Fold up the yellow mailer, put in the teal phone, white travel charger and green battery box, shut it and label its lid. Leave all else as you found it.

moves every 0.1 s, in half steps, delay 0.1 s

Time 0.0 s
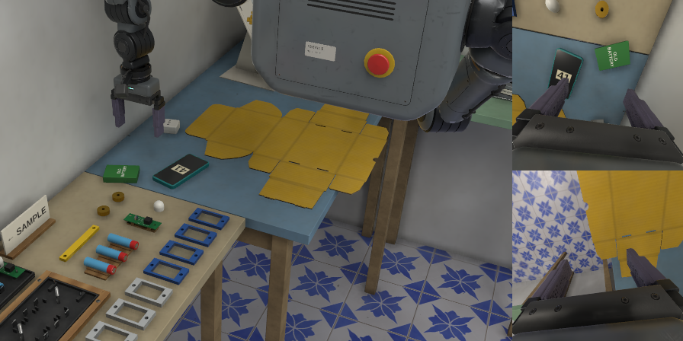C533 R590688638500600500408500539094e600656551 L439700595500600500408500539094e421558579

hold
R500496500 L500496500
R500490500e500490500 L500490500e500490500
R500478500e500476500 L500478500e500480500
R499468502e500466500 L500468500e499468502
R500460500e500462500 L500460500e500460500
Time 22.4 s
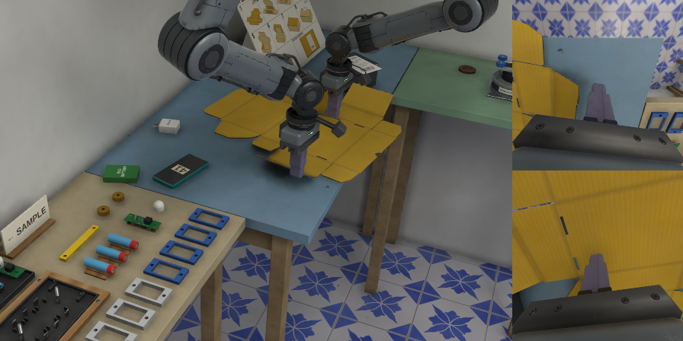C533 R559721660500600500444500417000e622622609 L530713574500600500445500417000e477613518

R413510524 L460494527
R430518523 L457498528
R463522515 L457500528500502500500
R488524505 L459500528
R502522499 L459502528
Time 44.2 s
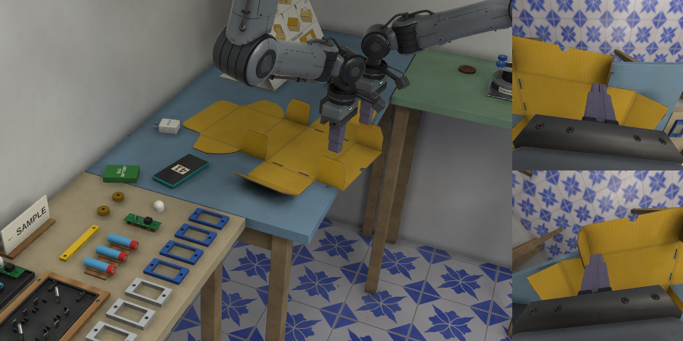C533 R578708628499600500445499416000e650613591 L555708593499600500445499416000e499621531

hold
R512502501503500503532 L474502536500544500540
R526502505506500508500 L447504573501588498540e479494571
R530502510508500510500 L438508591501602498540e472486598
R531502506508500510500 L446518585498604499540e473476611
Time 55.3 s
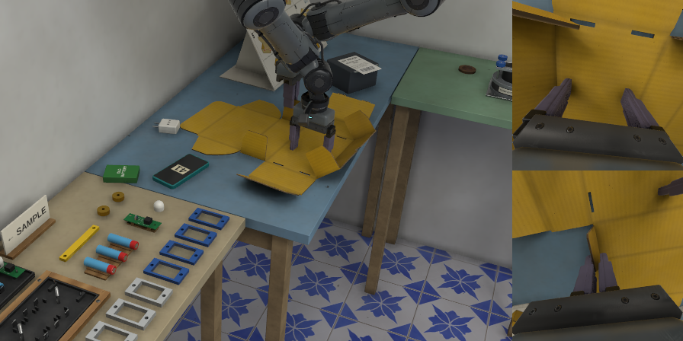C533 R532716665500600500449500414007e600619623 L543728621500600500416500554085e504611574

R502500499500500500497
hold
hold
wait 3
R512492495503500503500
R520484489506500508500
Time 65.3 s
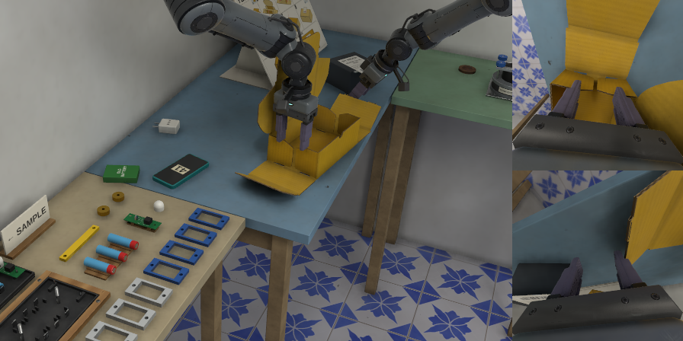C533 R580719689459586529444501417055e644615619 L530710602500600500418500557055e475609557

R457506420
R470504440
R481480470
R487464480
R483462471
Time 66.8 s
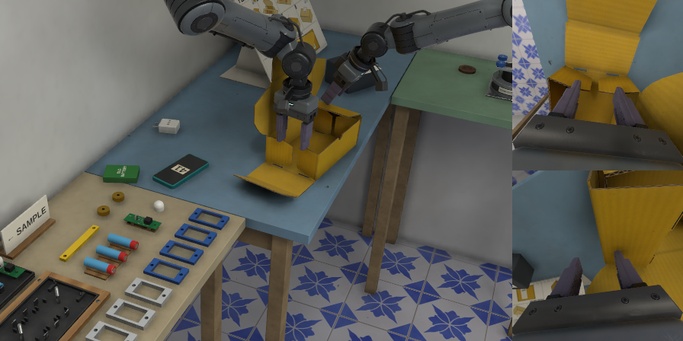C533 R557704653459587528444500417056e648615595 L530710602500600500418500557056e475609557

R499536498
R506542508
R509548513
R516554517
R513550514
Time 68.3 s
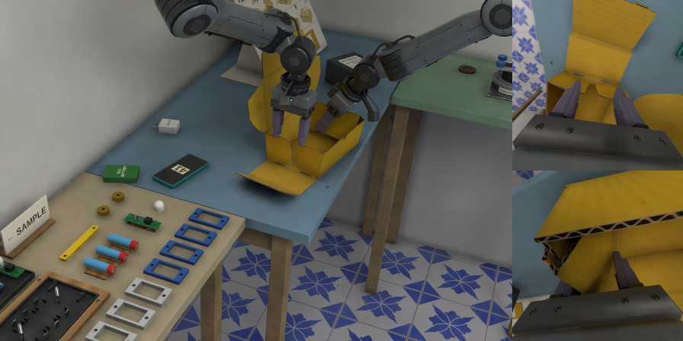C533 R554722649459587528445500417045e638619596 L526704597496600503410495543056e471608553

R499502498500500500494 L431492415519432513500e443472404
R500502500 L431498417522432512500e442458424
R499502502502500501494 L430500419524432511500e443448450
L434506422527436509500e450450478
R500502500502502501494 L437516427527438507500e465464501
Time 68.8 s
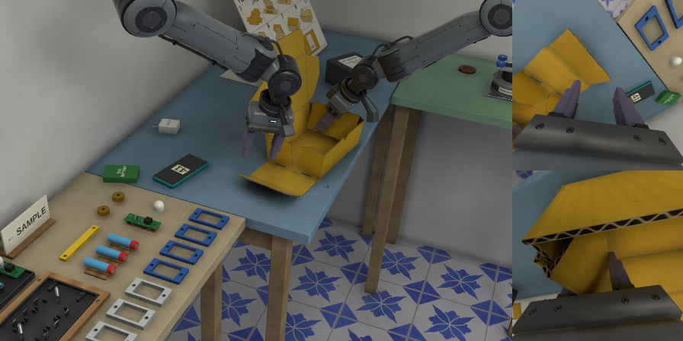C533 R553722648459587527445500416036e637619596 L507703574479597514404482478056e455599530

L444540439530438506500
R500502500502500501494 L455568453533438507500e532534496
L478586473536438503500e572566472
R502502501502500499494 L494590490537440502500e593574471
L505562503526460503500
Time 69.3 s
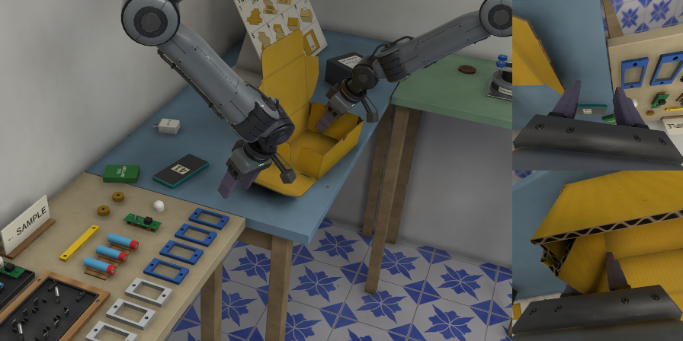C533 R553722648458587527445500416028e637619596 L495719561463589525435494425056e458602527

R499502502502500501494 L512522516
L514486524502498501500
R498502499502502499494 L519464530
L525464538
L531478548
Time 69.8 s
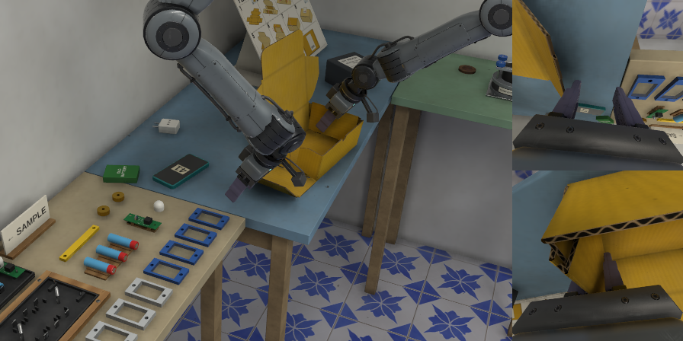C533 R553723648458587527445500417022e637619596 L498719566458587528445500417056e467608528

R500502500502500499494 L536494551
L537506555
L528504543e519512524
R499502498502500499494 L516484525
L513466520
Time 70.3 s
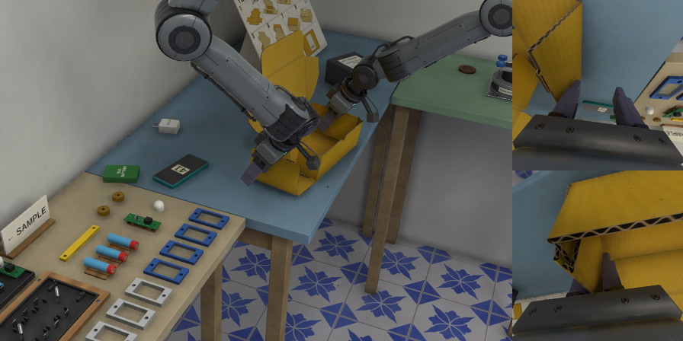C533 R553723648458587527445500417018e637619596 L506717578459587528444500417055e471611534

R499502498 L518460527
L522460533
R499502498500500500494 L525462538
L528466543
L529470545
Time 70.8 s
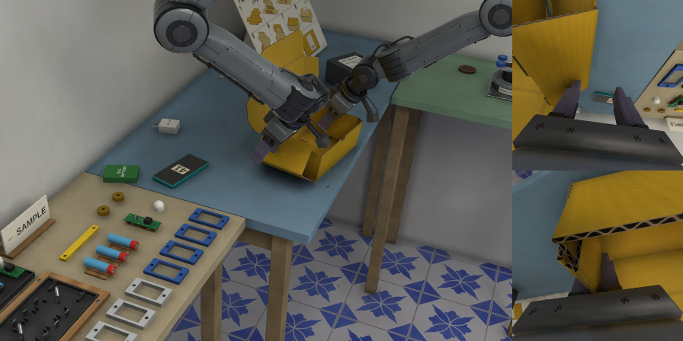C533 R553723648458587527445500417016e637619596 L512707586458587527444499417055e470610540

L531478548
R499502498502500499495 L531488548
R499502498502500499504 L529498545
L527508540
R497502495500500500504 L521518530
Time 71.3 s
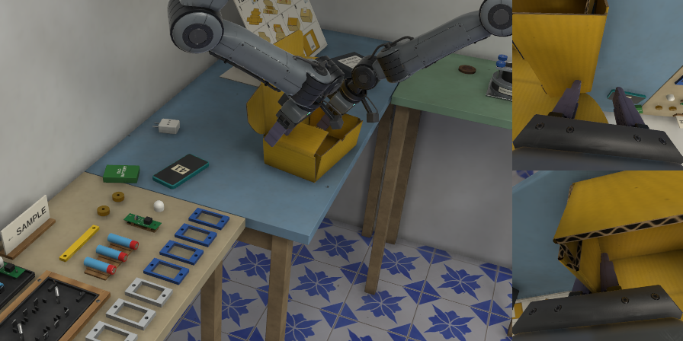C533 R553723649459587528445500417014e637619596 L520703599458587527444500417056e476612546

L513528520
L504534507
R499500498 L497538495
R499500498500500500504 L493544488e513508489
L489560480
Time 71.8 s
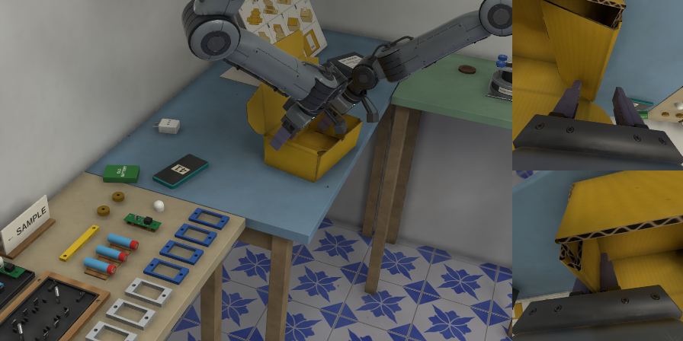C533 R553723648459587528444500417013e637619596 L523708602459587529445502416055e483616545

R502500499 L502500499500500500500
hold
L504498501493500502500
hold
hold
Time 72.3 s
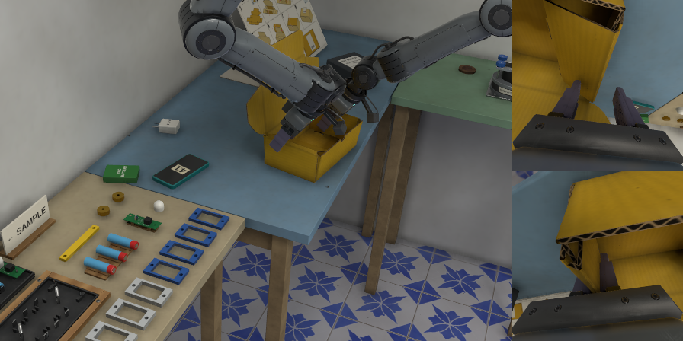C533 R554723648459587528444500417013e637619596 L523708603461586532446507416056e481615545

L497502495495500503500
hold
hold
hold
hold
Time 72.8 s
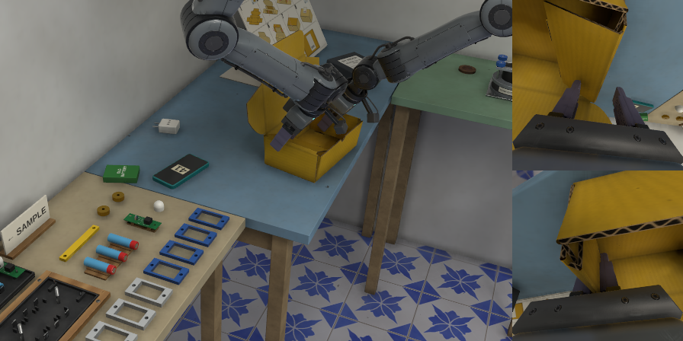C533 R554723648459587528444500417013e637619596 L523708602460587530446504416056e482615546

L503504505497502503500
L507506512495506505500
L512508518
L510512517
L508516510496498501500
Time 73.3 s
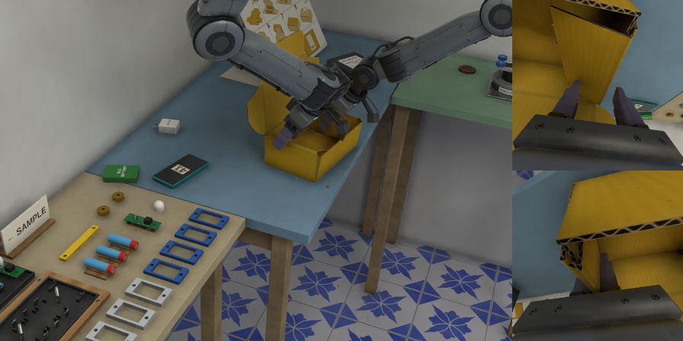C533 R554723648459587528444500417013e637619596 L525710605459586529443501418056e485616547

L501520502493498502500
L499520498
L497518495499500502500
L497512495
hold
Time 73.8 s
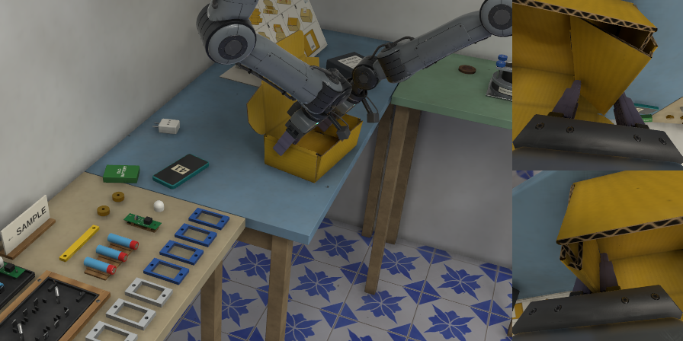C533 R554723648459587528444500417013e637619596 L525714606457587526444498417056e490618547

L498502499
hold
hold
L498506499500500500494
L499512498
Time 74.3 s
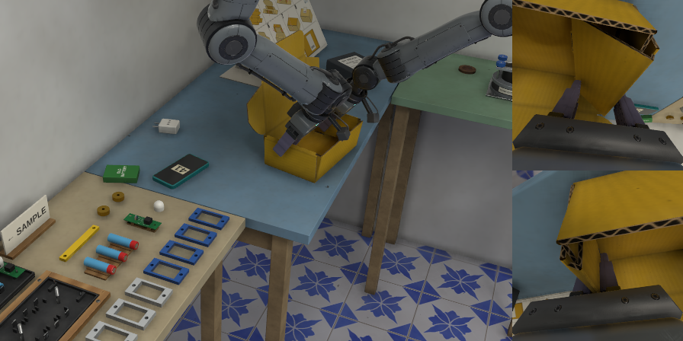C533 R554723648459587528444500417013e637619596 L525715606458587526444498417056e490618547

L499516498
L499516498
L499512498498500501494
L501510498
L500506500500500500494
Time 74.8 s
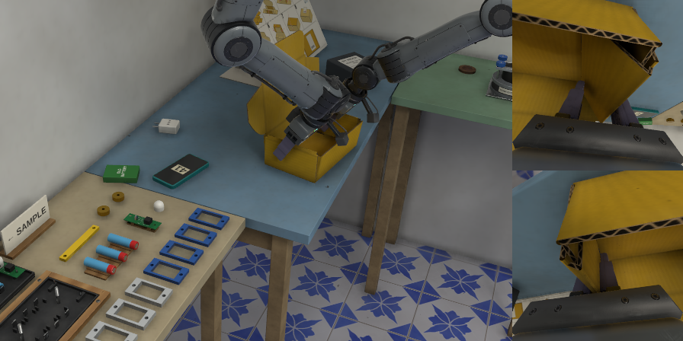C533 R554723648459587528444500417013e637619596 L525718605457587526444497417045e492619546

hold
hold
R501500498 L499506496500500500494
L496512493
R499500496 L494516490500500500494
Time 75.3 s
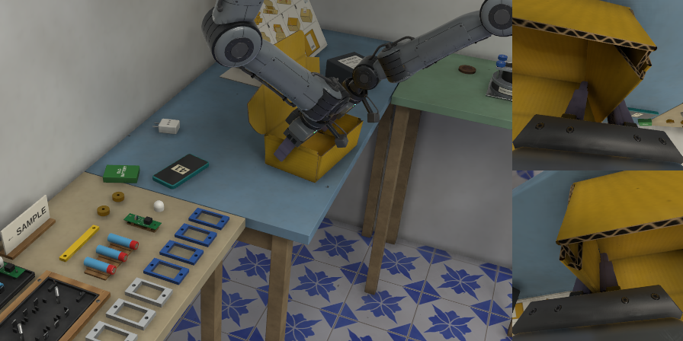C533 R554723649459587528444500417013e638619596 L525719605457587526444498417034e493619546

R499500496 L493518488
L494516490498500501494
L494512490
L496508493498500501494
R500500500498500501500
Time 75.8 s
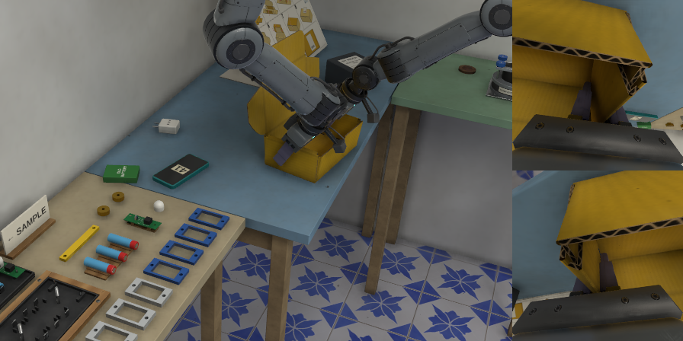C533 R554723648459587528444500417013e637619596 L523722603458587527444498417021e493619545

R500500500493498504500 L499504498505502497494
R502500501488496507500 L497502495510504492500
R501500502483494510500 L495502495512504493494
R503500505483494510500 L492504492510502494500
R508502510498498501504 L492504490497500503494
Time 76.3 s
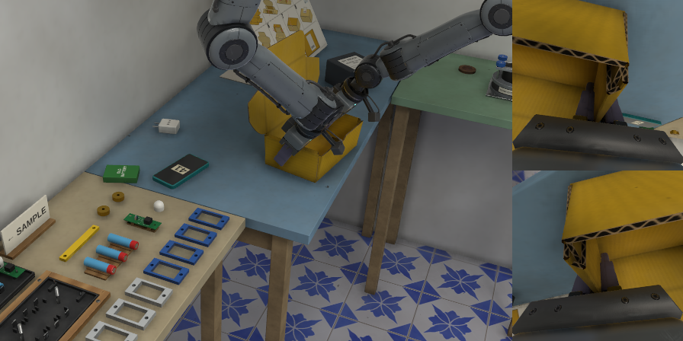C533 R553723648455586522446493416015e638619597 L524722603463586534443508418016e491619543

R509502513510502492500 L489504487482496512500
R510504515518504488500 L490506485477494515500
R512504516521506485504 L490506485477494517500
R512506516523508485500 L491504487480494513500
R511506513518508488504 L492506490482494512500
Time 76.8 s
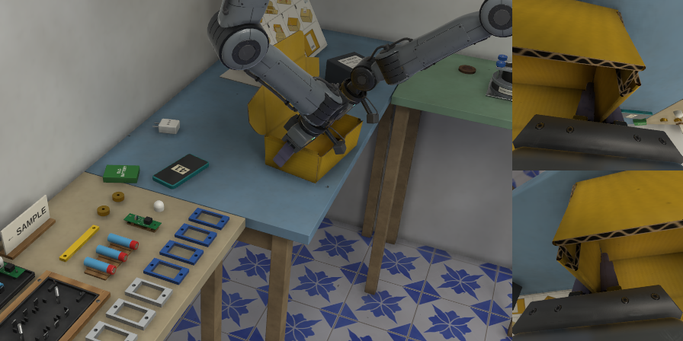C533 R554723649462586533444506417015e637619595 L523722601454586520446491416016e495620545

R508510510515506492504 L492510492
R506514508 L493514494490496508494
R506516508 L493516494
hold
R507516506510508492504
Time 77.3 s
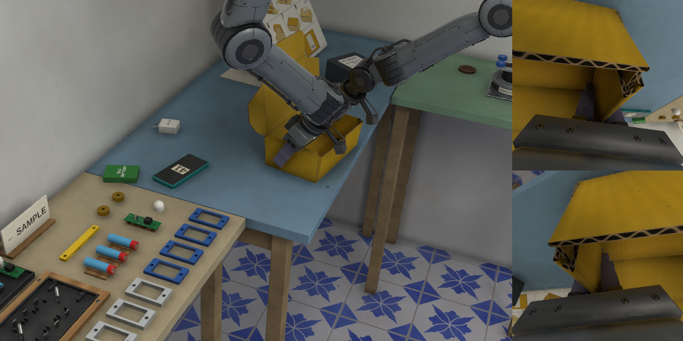C533 R554723649463586535444509418016e636619595 L523722601453586519447489416017e497620545

hold
L493516494490496508500
hold
hold
R505514503507504496510 L495514495492496506510
R503512503505502497500 L497512495495496505500
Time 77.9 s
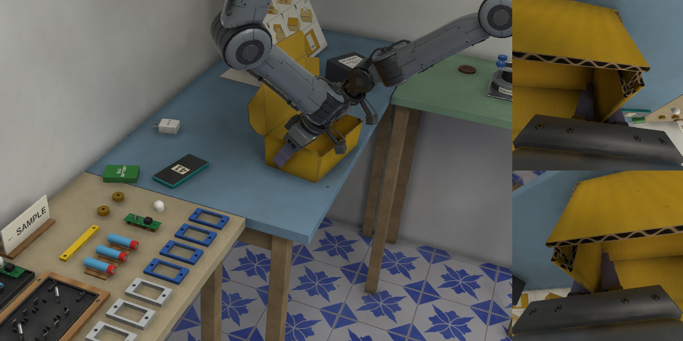C533 R554723649464586536444510418017e636619594 L523722601452586518447488416017e497620545

R500510500502502501500 L497516495495496505500
R499516498499500502500 L499520496495496505503e522498512
R498520499499500502500 L499526496
R500522500501500502494 L499520498497498505494
R499524502 L498522499
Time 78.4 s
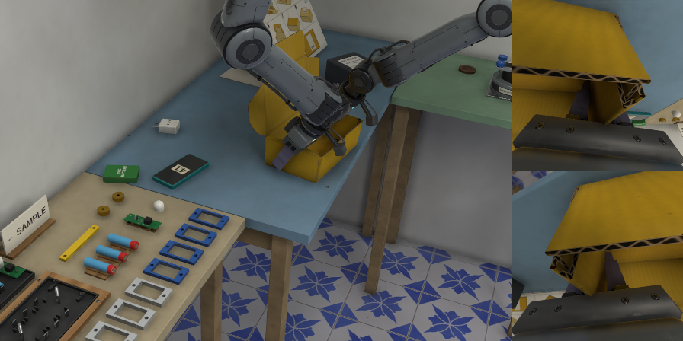C533 R555724649465587534444509418027e635619595 L523724601454587518447489416028e497619546

R499528502 L496524499
R499528502 L496524499
R498528501 L494526498
hold
hold
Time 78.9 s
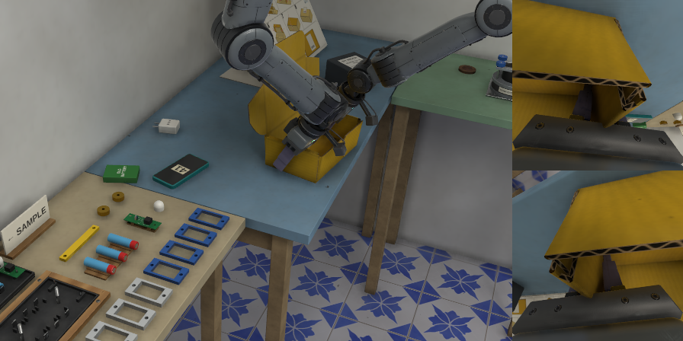C533 R555725649466588533444509418021e634619595 L523725601456588517446489416022e498620545

hold
L492522500501496513497
R497526503506502508497
R497526503506502508497 L492522500
hold
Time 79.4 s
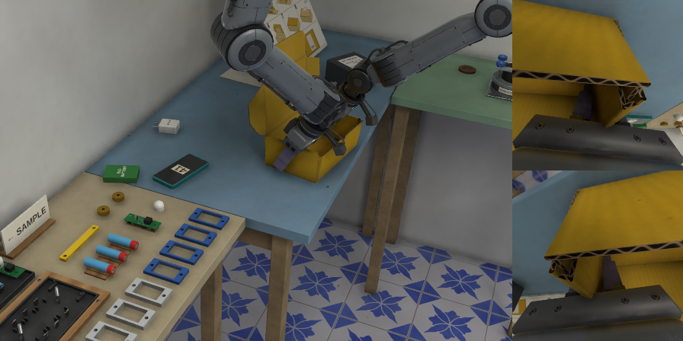C533 R555725648466588533444509418021e634619595 L524725601457589516446489417022e497620544

hold
R497526503507500506507 L492522500500496515507
hold
hold
hold
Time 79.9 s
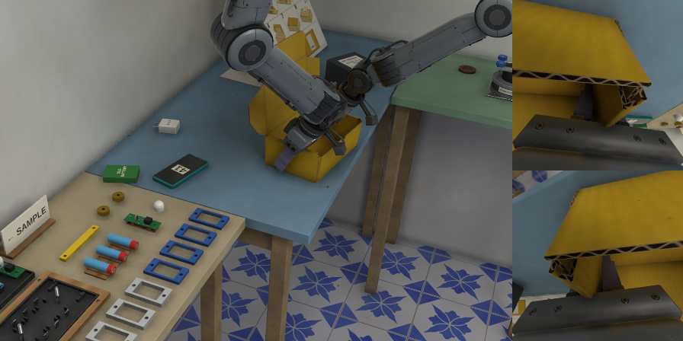C533 R555725648466588532444509418019e634619596 L524725601457589517446489417024e497620544

L492522500
L492522500503496513500
hold
hold
R497526503506502508494 L492522500503496513494
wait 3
